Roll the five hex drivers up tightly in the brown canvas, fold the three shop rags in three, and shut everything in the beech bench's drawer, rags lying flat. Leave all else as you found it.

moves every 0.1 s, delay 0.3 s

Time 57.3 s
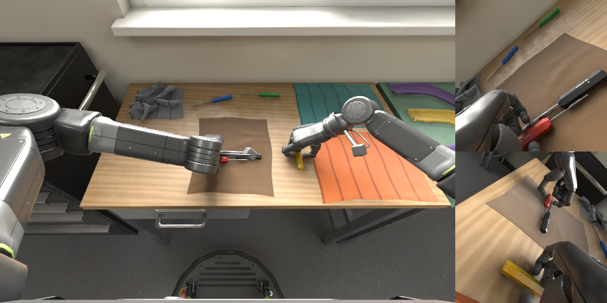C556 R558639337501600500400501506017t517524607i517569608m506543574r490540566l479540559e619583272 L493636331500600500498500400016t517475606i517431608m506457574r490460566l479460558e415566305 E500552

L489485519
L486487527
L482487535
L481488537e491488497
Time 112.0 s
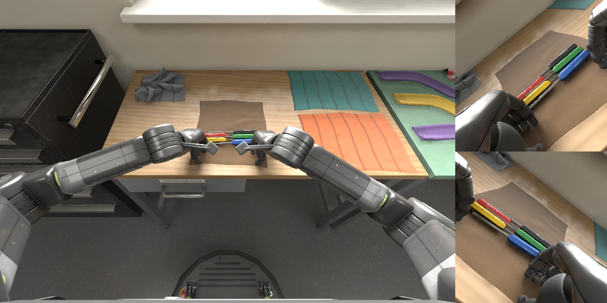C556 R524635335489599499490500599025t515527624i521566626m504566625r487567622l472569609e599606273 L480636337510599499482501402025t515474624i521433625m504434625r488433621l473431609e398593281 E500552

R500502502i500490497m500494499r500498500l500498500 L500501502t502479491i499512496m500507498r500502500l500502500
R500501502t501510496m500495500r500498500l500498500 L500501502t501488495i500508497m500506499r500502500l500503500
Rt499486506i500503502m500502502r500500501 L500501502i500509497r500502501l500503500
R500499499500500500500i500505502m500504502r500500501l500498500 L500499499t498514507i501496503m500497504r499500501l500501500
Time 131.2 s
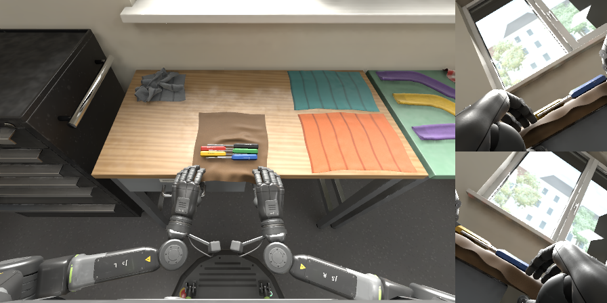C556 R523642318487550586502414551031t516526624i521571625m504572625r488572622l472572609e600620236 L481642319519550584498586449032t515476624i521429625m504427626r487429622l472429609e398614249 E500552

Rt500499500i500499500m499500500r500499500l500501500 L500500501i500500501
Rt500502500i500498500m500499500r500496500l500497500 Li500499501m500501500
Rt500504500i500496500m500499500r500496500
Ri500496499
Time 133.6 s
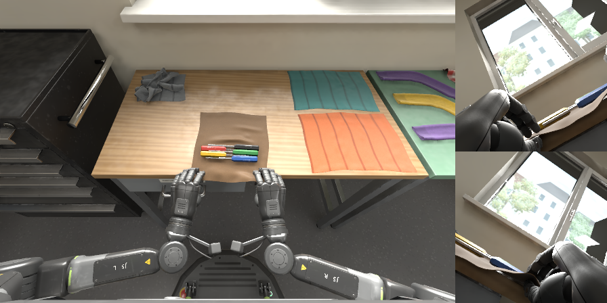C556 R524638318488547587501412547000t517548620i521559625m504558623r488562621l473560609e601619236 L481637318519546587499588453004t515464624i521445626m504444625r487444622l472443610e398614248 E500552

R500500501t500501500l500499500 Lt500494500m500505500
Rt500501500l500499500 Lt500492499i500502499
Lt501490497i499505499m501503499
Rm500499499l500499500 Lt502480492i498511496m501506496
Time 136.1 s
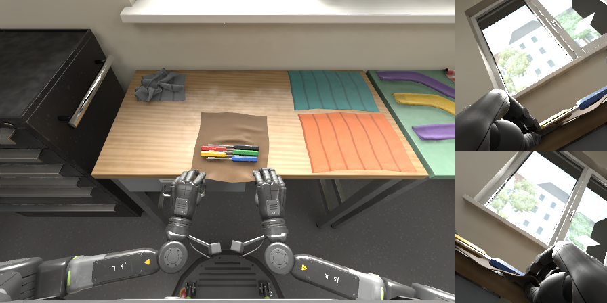C556 R524637318488547588501412547000t515545621i522556625m504557624r487562621l472556609e601619236 L481637318519546587499588453000t515458625i523449626m503451626r487452622l473451610e398614248 E500552

R501493504494501500500t501504499i499495498 L499494505494499500500t503473487i496516493m502508495e497495505
R501493505492501501500 L500493505492499500500t503476490i499515494m501507496
R500492505490500501500 L500493506489500501500t503485494i500511496m500505497
R500492506488500501500l500499500 L500493506488500501500t500485494
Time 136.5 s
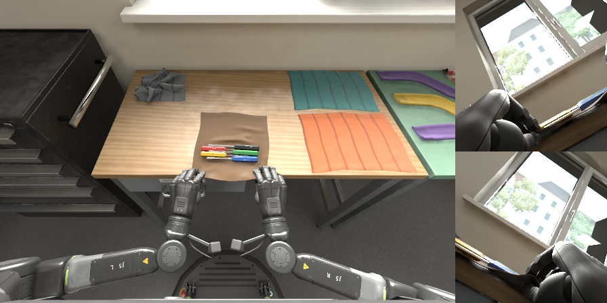C556 R524635318488549587501413549000t515545621i522556625m504557624r487562621l472556609e602619236 L481635318519548586499587451000t514457625i521448626m503452626r487453622l473451610e397614248 E500552

R500492506487500500500i500494498e503498509 L500492507487500501500t500485495
R500492506487500500500 L500492506487500501500m501505498
R501493507487500501500 L500492507487500500500t502485495
R501492507487500501500i499494498 L500492507487500500500
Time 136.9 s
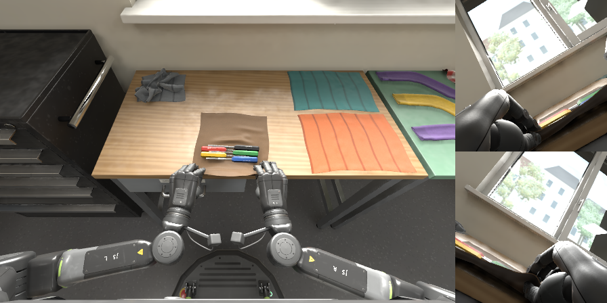C556 R524633320488562577503422563000t515545622i521557625m504557624r487562621l472555609e603618238 L481633320518562576498578437000t514457625i521448626m503452626r487453622l473451610e395611251 E500552

R500492506487500501500t501505498 L499492507487500501500
R500493506488500500500 L499493506487500501500
R500493506489500500500 L500494506489500501500e500493516
R500494505491500500500 L500494505491500500500
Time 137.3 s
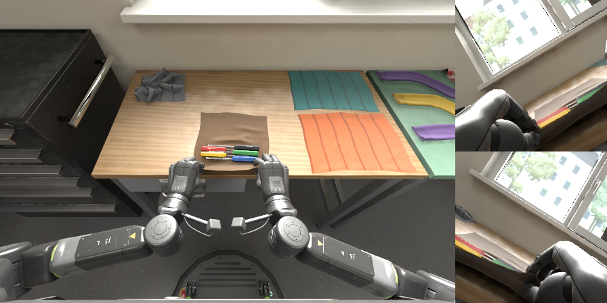C556 R524630322487575564503436576000t515545622i521557625m504557624r487562621l472555609e603617243 L481630323518575563498564424000t514457625i521447626m503452626r487453622l473451610e395609255 E500552

R500495503494500501500t502506498i499493498m500498500 L501496503493500500500
R500498502496500500500t502504499i499494498m500499500 L500497501495500500500
R501499501498500500500
Rt502505498i500493498m500499499
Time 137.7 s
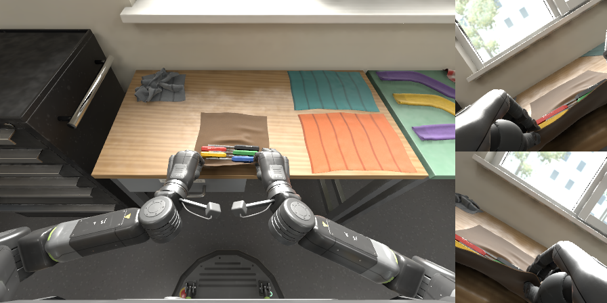C556 R524628324487584552504448585000t515546622i521557625m504557624r487562621l472555609e601617248 L481628324518584551497552415000t514457625i521447626m503452626r487453622l473451610e395607260 E500552

hold
hold
hold
hold
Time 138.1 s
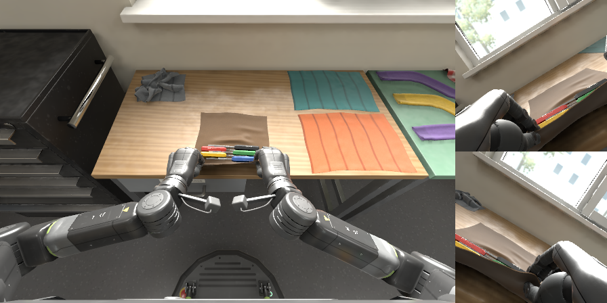C556 R524628324486585550504450586000t515545622i521556625m504557624r487562621l472555609e601617249 L481628324518586548497550413000t514457625i521447626m503452626r487453622l473451610e395606261 E500552

R500499500 L500499501
R500499501498500500500 L500499502499500500500
R500498502497500500500 L500498503497500501500
R500497505495500500500 L500498505495500501500
R500497506494500501500 L501497506494500500500
R501497506493500500500 L500496507493500500500
R501497505493500500500 L500496507493500500500
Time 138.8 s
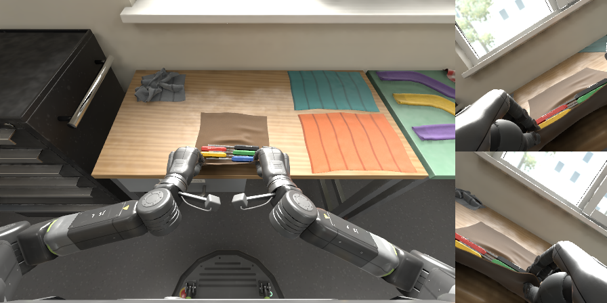C556 R524627325486587548504452588000t515545622i521556625m504557624r487562621l472555609e601617251 L481628325517587546497547412000t514457625i521447626m503452626r487453622l473451610e395606263 E500552

R500497505493500500500e498496514 L500496507493500501500
R500497505493500500500 L500497506493500501500
R500496505493500500500 L500496506493500500500
R501497505493500501500 L500497506493500500500
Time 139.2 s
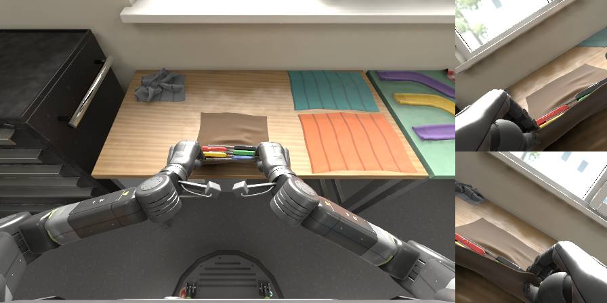C556 R524627326486591540504460592000t515545622i521556625m504557624r487562621l472555609e600616254 L481627327517591538497539408000t514457625i521447626m503452626r487453622l473451610e396604266 E500552

R501497505493500501500 L500496507494500501500
R500497505493500500500 L501496506494500501500
R500496506493500500500 L501496506493500500500
R500497505493500500500 L500497506493500500500
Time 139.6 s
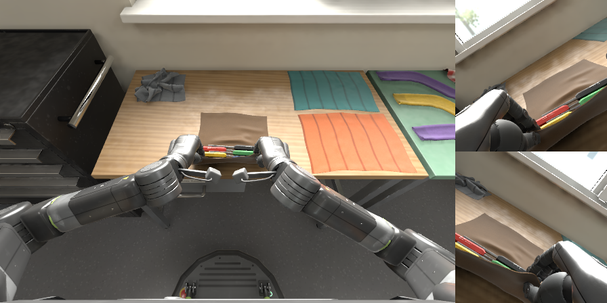C556 R524626328485594530504470595000t515545622i521556625m504557624r487562621l472555609e599615259 L481626329517594529497529404000t515457625i521447626m503452626r487453622l473451610e397603270 E500552

R501497505494500500500 L500497506493500500500
R501497505494500500500 L500497506493500500500
R501497505493500500500 L500496507494500500500e503492511
R500497505493500501500 L500497506494500501500
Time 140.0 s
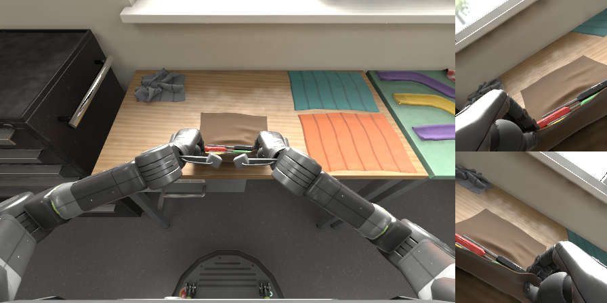C556 R524625330485597519504481598000t515545622i521556625m504557624r487562621l472555609e596613265 L481625332516597518496519402000t515457625i521447626m503452626r487453622l473451610e399600275 E500552

R500498505493500501500 L500498506493500501500
R501499506493500500500 L501499506493500500500
R501499506493500500500 L501499507493500500500
R500499505494500500500 L500499507494500500500
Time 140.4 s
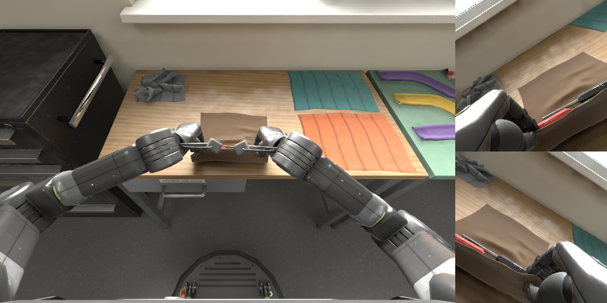C556 R524624332484598509504491600000t515545622i521556625m504557624r487562621l472555609e594612269 L481624334515598509496509400000t515457625i521447626m503452626r487453622l473451610e401598279 E500552

R500500505494500500500 L500500506494500500500
R500500505494500500500 L500500505494500501500
R501500505494500500500 L501499506494500501500
R501500505494500501500 L501500506493500500500
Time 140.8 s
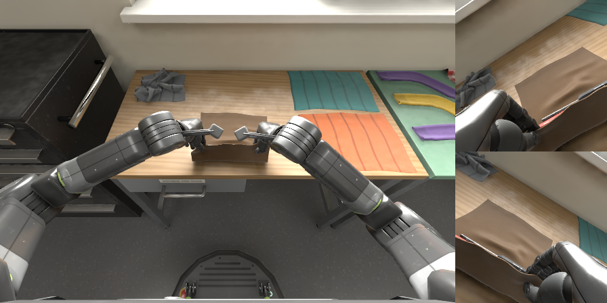C556 R524624334484599500504500600000t515545622i521556625m504557624r487562621l472555609e592611272 L482624337516599500496500400000t515457625i521447627m503452626r487453622l473451610e402597282 E500552

R501500505494500501500 L500500506493500500500
R501500505494500500500 L500500506494500500500
R500500505494500500500 L500500506494500500500
R500500505494500500500 L500500505494500500500
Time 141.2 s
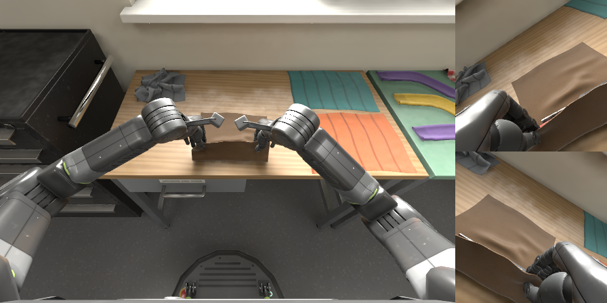C556 R524625336484598491504509599000t515545622i521556625m504557624r487562621l472555609e590610276 L482625339515598490496491401000t515457625i521447627m503452626r487453622l473451610e405595285 E500552

R501500505494500500500 L500500506494500501500
R501500505494500500500 L501500506494500501500
R501500505493500500500 L501501506494500500500
R500501505493500500500 L500501506494500500500
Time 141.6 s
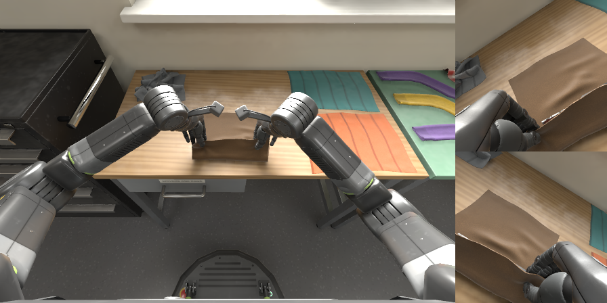C556 R524626338484597481504520598000t515545622i521556625m504557624r487562621l472555609e588608280 L482625342515597480496480402000t515456625i521446627m503452626r487453622l473451610e408594288 E500552

R500501505494500501500 L500501505494500500500
R501501504494500501500 L500501505494500500500
R501501504494500500500 L500502505493500500500
R500501504494500500500 L500502506493500501500
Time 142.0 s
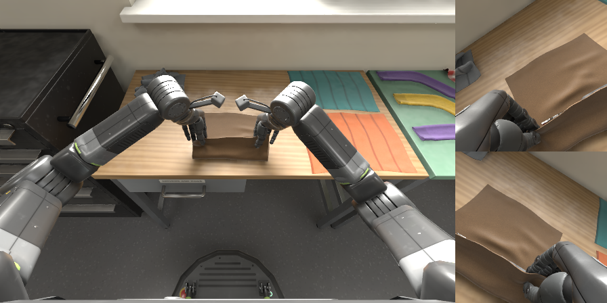C556 R525626341484594472504529595000t515545622i521556626m504557624r487562621l472555609e585606283 L482626344514595471496471404000t515456625i521446627m503452627r487453622l473451610e411593291 E500552

R500502504494500500500 L500502505494500501500
R501502504494500500500 L500502505494500500500
R501502505494500500500 L500502505494500500500
R500502504494500500500 L500502505494500501500
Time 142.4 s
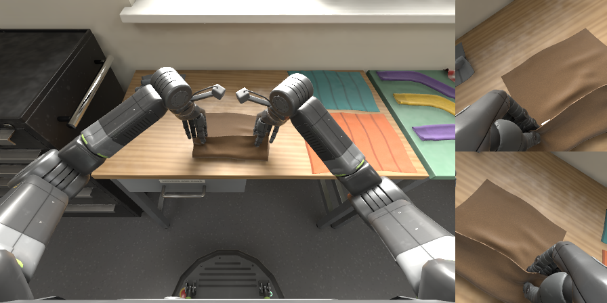C556 R525627342483592464504537593000t515545622i521556626m504557624r487562621l472555609e583605285 L482627346514592463496463407000t515456625i521446627m503452627r487453622l473451610e414592293 E500552

R500503504493500500500 L500503505494500501500
R501502504493501500500 L500503505493500500500
R501502504494501501500 L500503505494500500500
R500502504494500500500 L500502505494500500500
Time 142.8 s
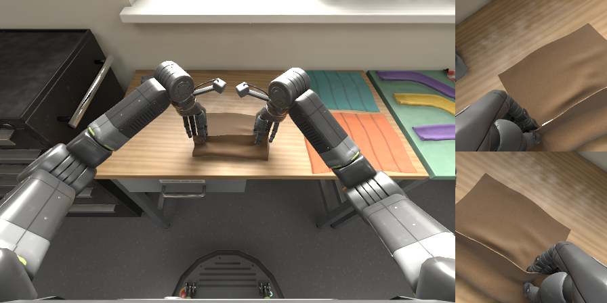C556 R525628344483587454503547588000t515545622i521556626m504557624r487562621l472555609e580603288 L482628348513587453497453412000t515456625i521446627m503452627r487453622l473451610e419590296 E500552

R500502503495500500500 L500502504495500501500
R500501502496500500500 L500501503496500501500
R501500501
hold
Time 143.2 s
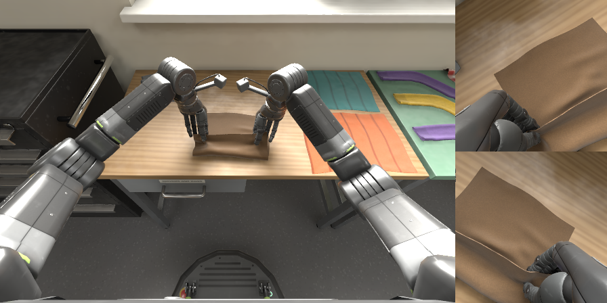C556 R525630346482582446504555583000t515545622i521556626m504556624r487562621l472555609e577601291 L482630351513582445497445417000t515456625i521446627m503451627r487453622l473451610e423588299 E500552

R500499499 L500499499
hold
hold
hold
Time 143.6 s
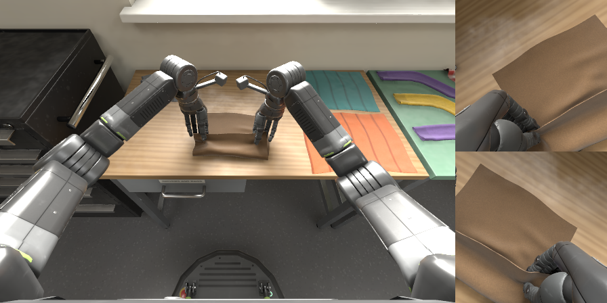C556 R525630346482581444504557582000t515545622i522556626m504556624r487562621l472555609e576600292 L482630351513581443497443418000t515456625i521446627m503451627r487453622l473451610e424588299 E500552

hold
R501498498 L500499498
hold
hold
R500499499
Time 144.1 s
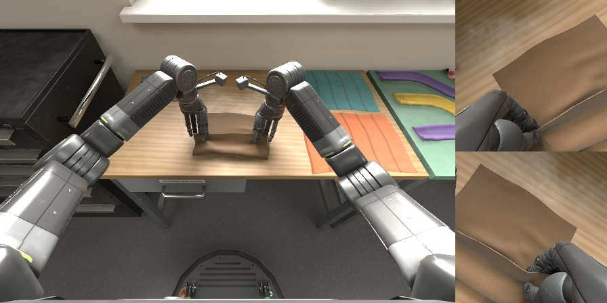C556 R525630346482581444504557582000t515545622i522556626m504557624r487562621l472555609e576600291 L482630351513581443497443418000t515456625i521446627m503451627r487453622l473451610e424588299 E500552

hold
Ri499495497r500501501 Lt502488495i499512496m501505497r500499500l499499500
Rt500492502i500506500m500509502r500509502l498510502 Lt501502500i500498500m500491501r499487503l496488502
Rt500470504i500524502m500526503r500518502l497526502 L500498499t500527502i501473502m500473502r498469503l496469502
Rt500457502i500531501m500530501r500528500l500534498 Lt501535501i500463499m500458499r498463500l500463499
Rt500465500i500527500m500526501l502522497 Lt500535499i500467499m501467498r501470497l503471496
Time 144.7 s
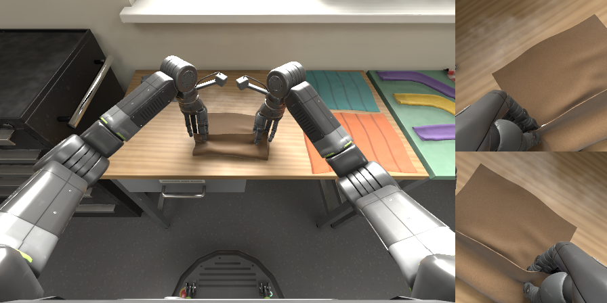C556 R525630346482581444504557582000t515544622i521558625m504559624r487565622l472557610e577601291 L482630351513581443497443418000t515457625i521446627m503450627r487449623l471448610e424588299 E500552

Ri500516498m500516499r500513499l502512497 Lt500521498m501483497r502484497l503485496
Rm500507499l502505499 Li500493498m501492499r502492498l502493497
Rm500506500r500505499l501504499 Lt500504499m501494499r501495499
Rm500505500r500505499l501503499 L500500500m500494500r501496499
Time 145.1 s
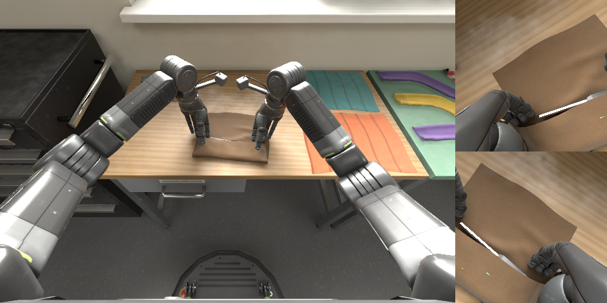C556 R525630346482581444504557582073t515502625i521590626m504589626r487590622l471590609e577600292 L482630351513581443497443418070t515496625i521410627m504411626r487410622l471409609e424588299 E500552

R500499500 Lr500496500l500497499
Rm500505500r500504500 L500499500m500495500
R500498500 L500498500m500495500r500497500
R500497500 L500498500m500495500
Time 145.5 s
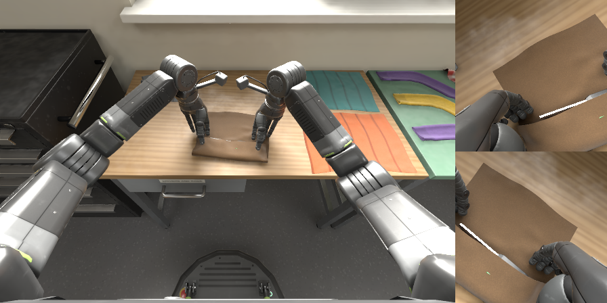C556 R525629346482581444504557582078t515500624i521593625m504592625r487593621l473594607e577600292 L482630351513581443497443418076t515499624i521407626m504408625r488407621l473408608e424588300 E500552

R500496500 L500497500
R500495500 L500496500
R499494500m501500500r500499500 L500494499m500498500r500501500
R499493500m500498500r500498500e502494504 L500493499m500502500r500502500
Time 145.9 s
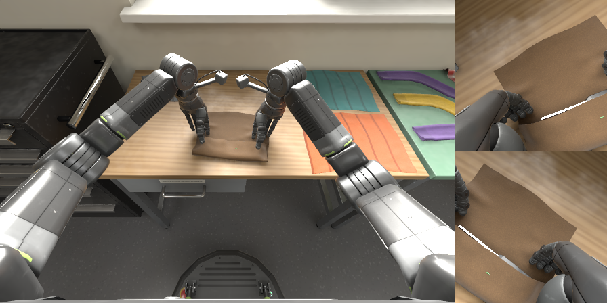C556 R525629346482581444504557582080t515500624i521593625m504595625r487596621l473594607e576600292 L482629351513581443497443418078t515499624i521407626m504405625r488404621l472405607e424587299 E500552

R500492501r500498500e504492505 L500492499m500503500
R501492501m500498500e504492505 L500492499m500503500
R500493500501500501500e505494503 L500493498501500499500
R499495498503500501500e507496500 L501494497503499499500
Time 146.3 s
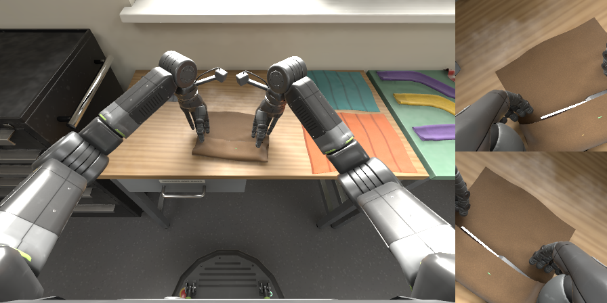C556 R525626347482581444504557582079t515500624i521593625m504595625r487595621l473594607e577598293 L482627351513581443497443418078t515499624i521407626m504405625r488406621l472405607e424587300 E500552

R498496497506501501500e508501497 L502496496505499498500
R497497495508501501500 L502497494508499498500e487504494
R496499494509502502500 L502499493510499497500
R496499493511502503500 L503499492511499497500
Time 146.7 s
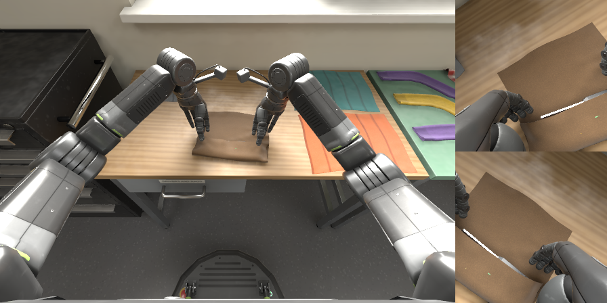C556 R525624347481583448504554584079t515500624i521593625m504594625r487594621l473594607e580597293 L483625351515583446497446416078t515499624i521407626m504406625r488406621l472405607e422587299 E500552

R496500493512502503500 L503500492511499496500
R496500493512501502500 L503500491511499496500
R495500493511501502500 L503500492511499496500
R496501493511501503500 L504500492511499496500
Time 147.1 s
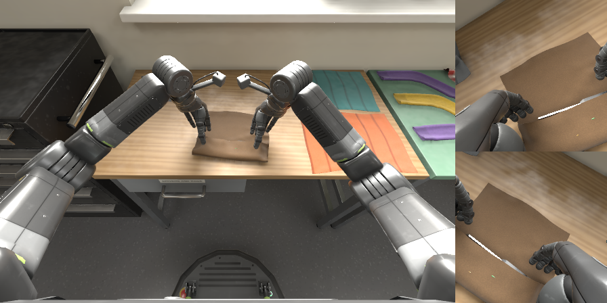C556 R523624345478589460504542591079t515500624i521593625m504594625r487594621l473594607e583600290 L484625349518589458496458409078t515499624i521407626m504406625r488406621l472405607e417589296 E500552

R496501493512501503500 L503501492511499496500
R496500493512501503500 L504501492511499496500
R496501493512501503500e503513482 L503501492511499496500
R496502494511501503500e502514481 L503500491511500496500
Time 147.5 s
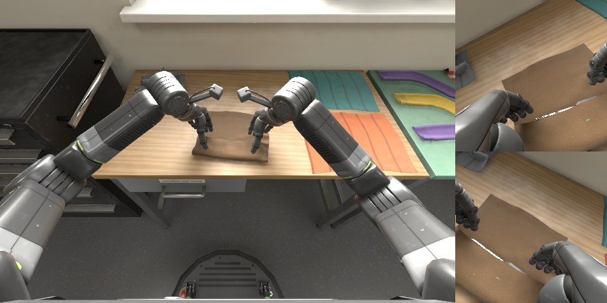C556 R521625343473594478504524597079t515500624i521593625m504594625r487594621l473595607e588605282 L486625346525594476496476403078t515499624i521407626m504406625r488406621l472405607e410594289 E500552

R495501493511501503500 L503501491511500496500
R496501493511501502500 L504501492511500496500
R497501494510500502500 L503501493510500497500
R497501495509500502500 L503500494509500497500
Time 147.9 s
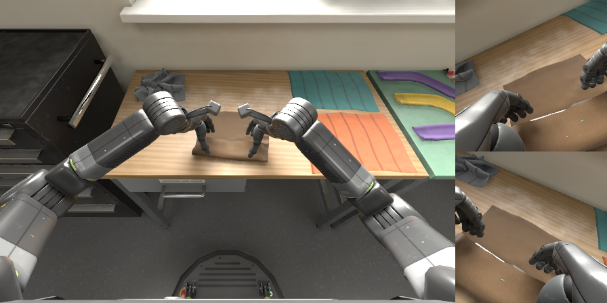C556 R519626341469595494505508600079t515500624i521593625m504594625r487594621l473595607e590611275 L487626344530595491495493400078t515499624i521407626m504406625r488406621l472405607e406599283 E500552

R498500496507500502500 L502500495506500498500
R498500497504500501500 L501500497503501499500
hold
L500500499501500499500
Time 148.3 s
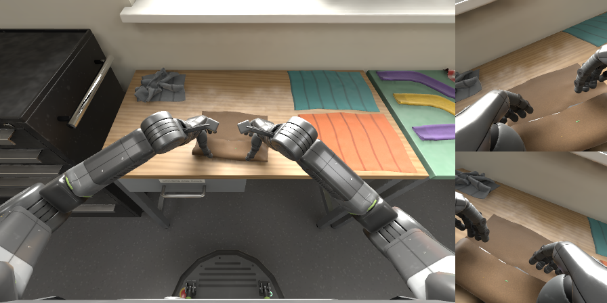C556 R518627340467594506505496600079t515500624i521593625m504594625r487594621l473595607e591613270 L489626342534594503495505400078t515499624i521407626m504406625r488406621l472405607e404601278 E500552

hold
L500499499500500500500
R500498499
R500499498 L501499498
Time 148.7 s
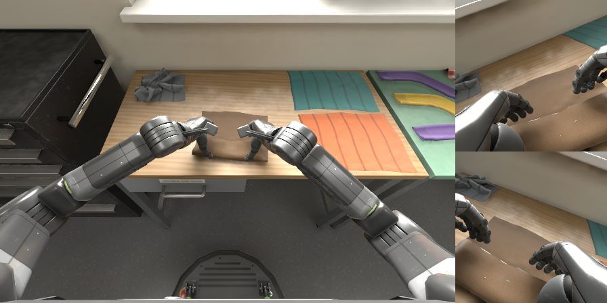C556 R517627340466594508506494600079t515500624i521593625m504594625r487594621l473595607e592614268 L489627342535593505495507400078t515499624i521407626m504406625r488406621l472405607e403602277 E500552

R500499496 L500499496
R500500493 L500500493500501500500
R499499490501501500500 L500500490
R499500487501502500500 L500500487500502500500
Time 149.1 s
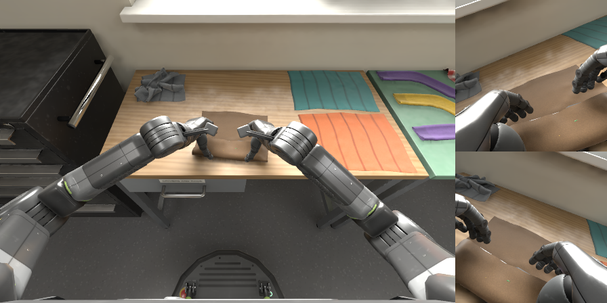C556 R517627340466594508506494600079t515500624i521593625m504594625r487594621l473595607e592614268 L489627341535594504495507400078t515499624i521407626m504406625r488406621l472405607e403602277 E500552

R499500485500502500500 L499500486
R499500485500502500500 L499501485500502501500
R499501485500502500500 L500502485500502501500
R499501487 L500502487500502500500e494498495
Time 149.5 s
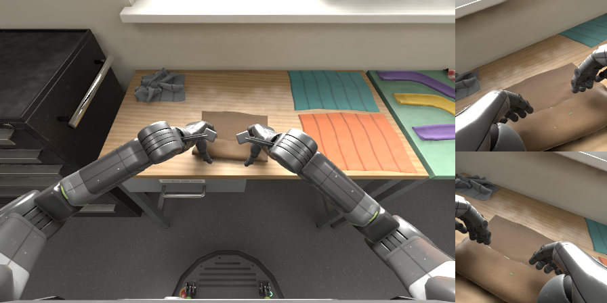C556 R517627335466594509508493599079t515500624i521593625m504594625r487594621l473595607e592615265 L489627337535594504492507401078t515499624i521407626m504406625r488406621l472405607e401603274 E500552

R499501489500501500500 L500502490
R499502493500501500500 L499502493500501500500
R499502495 L500503495
R500502497 L500502497
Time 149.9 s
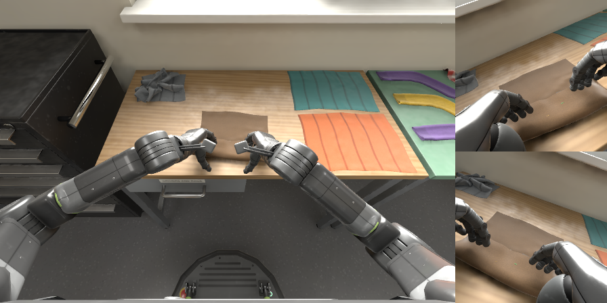C556 R516628329467594510510493599079t515500624i521593625m504594625r487594621l473595607e592617262 L488628331535594503490507401078t515499624i521407626m504406625r488406621l472405607e399603272 E500552

L501502499
R500501500
hold
R500500499 L500500499
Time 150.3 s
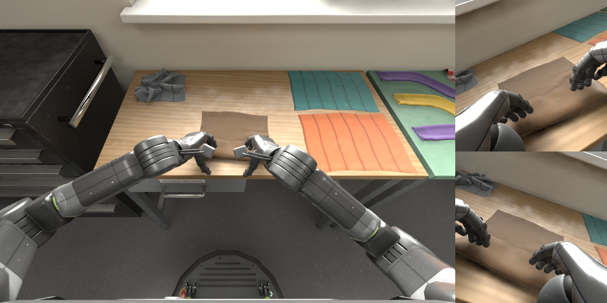C556 R516629328467594510511493599079t515500624i521593625m504594625r487594621l473595607e592618261 L488630330535594503489507401078t515499624i521407626m504406625r488406621l472405607e399603271 E500552

hold
hold
hold
hold
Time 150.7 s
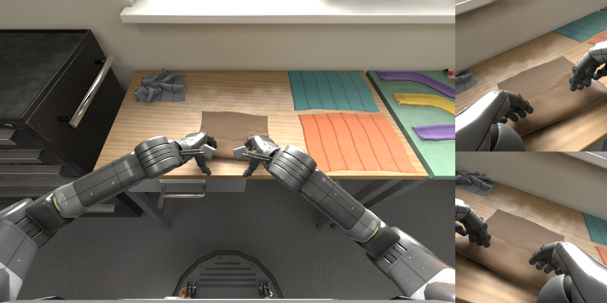C556 R516629328467594510511493599079t515500624i521593625m504594625r487594621l473595607e592618261 L489630330535594503489507401078t515499624i521407626m504406625r488406621l472405607e399603271 E500552

R500500500 L500500500
hold
R500501500 L501500500
L501500500
R500500500 L501501499
R499500500
hold
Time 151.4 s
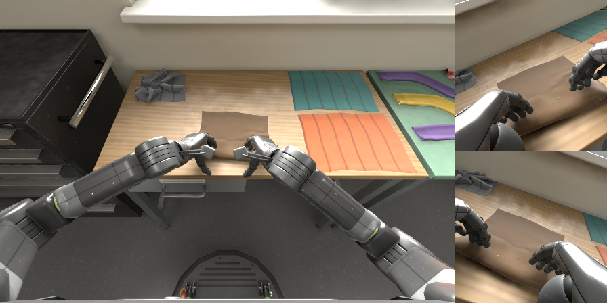C556 R516630328467594510511493599079t515500624i521593625m504594625r487594621l473595607e592618260 L489630330535594503489507401078t515499624i521407626m504406625r488406621l472405607e399603271 E500552

R500500499 L500500500
hold
hold
R500499500
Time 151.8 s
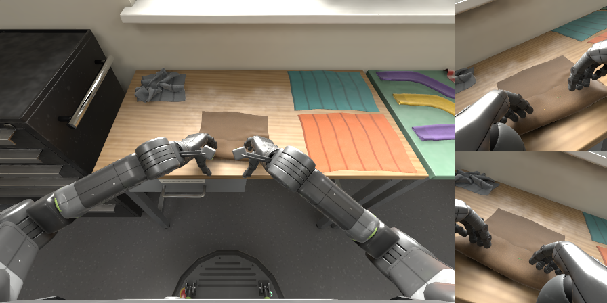C556 R516630328467594510511493599079t515500624i521593625m504594625r487594621l473595607e592618260 L489631330535594503489507401078t515499624i521407626m504406625r488406621l472405607e399604271 E500552

hold
R500500501 L501500500
L501500501
R500500502 L501500502
R500500503 L501500503
R500501505 L501500504
